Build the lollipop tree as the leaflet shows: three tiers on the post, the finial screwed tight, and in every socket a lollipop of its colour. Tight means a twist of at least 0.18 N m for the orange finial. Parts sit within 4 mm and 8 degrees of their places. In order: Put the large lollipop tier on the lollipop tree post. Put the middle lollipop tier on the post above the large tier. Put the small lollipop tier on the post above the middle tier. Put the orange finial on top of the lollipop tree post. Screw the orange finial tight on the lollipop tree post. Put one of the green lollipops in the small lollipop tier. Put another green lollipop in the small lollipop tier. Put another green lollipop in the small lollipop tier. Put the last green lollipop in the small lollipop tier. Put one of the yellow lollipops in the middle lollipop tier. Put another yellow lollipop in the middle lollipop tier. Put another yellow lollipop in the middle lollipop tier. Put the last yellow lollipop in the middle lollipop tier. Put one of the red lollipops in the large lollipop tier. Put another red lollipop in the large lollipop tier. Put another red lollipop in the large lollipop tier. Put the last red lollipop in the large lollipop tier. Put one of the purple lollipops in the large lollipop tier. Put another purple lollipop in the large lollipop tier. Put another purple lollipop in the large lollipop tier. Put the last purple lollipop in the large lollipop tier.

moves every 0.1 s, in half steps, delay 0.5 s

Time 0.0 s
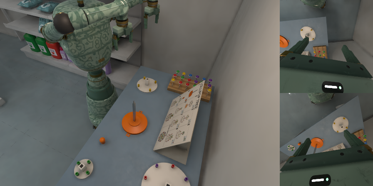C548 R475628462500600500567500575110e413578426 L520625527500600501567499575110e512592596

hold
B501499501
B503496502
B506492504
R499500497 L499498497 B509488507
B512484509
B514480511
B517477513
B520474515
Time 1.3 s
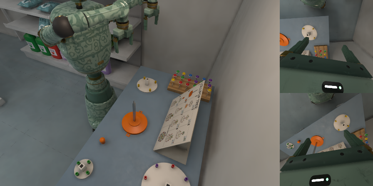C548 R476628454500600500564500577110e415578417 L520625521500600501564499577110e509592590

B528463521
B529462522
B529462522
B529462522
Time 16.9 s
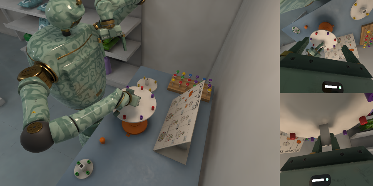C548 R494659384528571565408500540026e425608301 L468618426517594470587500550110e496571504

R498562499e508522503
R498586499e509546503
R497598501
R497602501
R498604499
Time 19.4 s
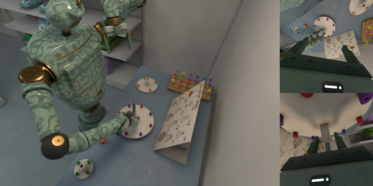C548 R493703382529571564409500540050e427633304 L474616428516593467590500544110e497577511

R473440416500530500500 L540564559491526497476
R472442411500534500500 L535568557491526497500
R473442410502534501500 L532572554490526498500
R472442411501534503500 L530574553490524498500
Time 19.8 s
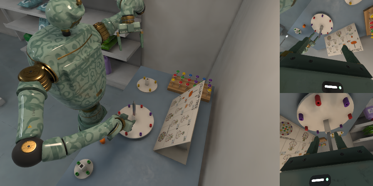C548 R486686365533571562412500547050e412625296 L491618437511590457597500526096e496594526

R473444410499534502500 L531576549490524498500
R473444410500536500500 L532578546490524498500
R475444410500534500500 L529580542489522500500
R475446417499532502500 L528584540491522501500
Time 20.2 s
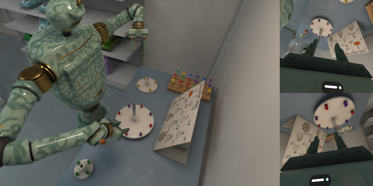C548 R480673346547571553425500566050e392617291 L500633450503585448600501506056e482610543

R481458436499524502500 L528588535492520499500
R488474457500514500500 L527590531492520499500
R495488479500506500500 L526590528493520502500
L527590527493518502500
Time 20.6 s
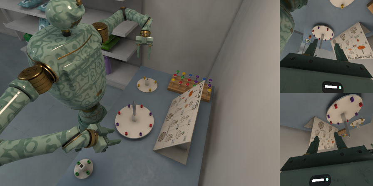C548 R474661326559571539445500584050e373615293 L507651461492581441599500488056e469614551

R501498498 L525592526493518502500
L525592526493518502500
L523588525493516502500
L517580519494514500500
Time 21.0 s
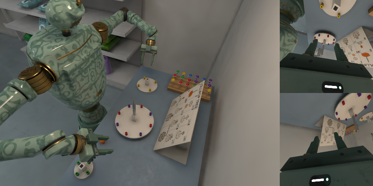C548 R470653314564571530458500591050e363615295 L513671469482576438596500472056e469615551

L506558502496510499500e530516477
L497534490500504500500
L497514490
hold
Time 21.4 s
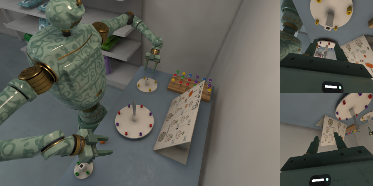C548 R471653313564571529458500591050e363615295 L518692475471572437591501459056e478620547

hold
hold
hold
hold
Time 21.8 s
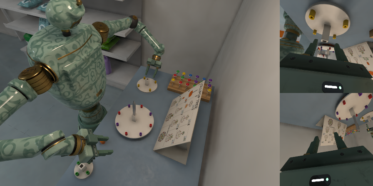C548 R471653313564571529458500591050e363615295 L519703476466570438588500453056e484625541

hold
L500498500
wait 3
L494512498
L488524493498502499500
L481538482
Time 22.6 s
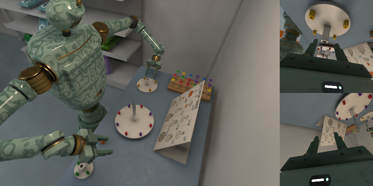C548 R471653313564571529458500591050e363615295 L519703476467571438588500453056e484625541

L478544473
L482536472
L490522481
L495510490
L497502497
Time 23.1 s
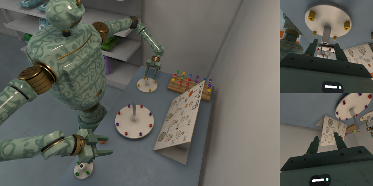C548 R471653313564571529458500591050e363615295 L518706475466570437588500453056e485626541

hold
L499500502500500500460
L499500502500500500460
L500498500500500500460
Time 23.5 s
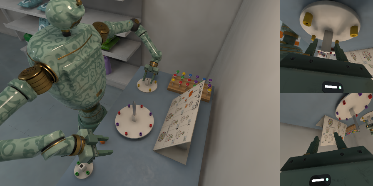C548 R471653313564571529458500591050e363615295 L514713470466570437588500452056e487629538

L500498500500500500490
L500496500500500500490
L500484500500500500490
L498468499
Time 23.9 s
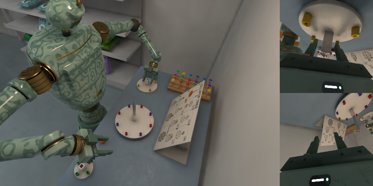C548 R471653313564571529458500591050e363615295 L514714469466570437588500452045e487629538

L498452495
L495438485
L489430464
L484426443
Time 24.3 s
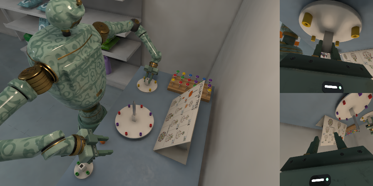C548 R471653313564571529458500591050e363615295 L514714469466570438588500452026e487629538

L481426429
L481428423
L479430422499500502500
L477430422e527486478
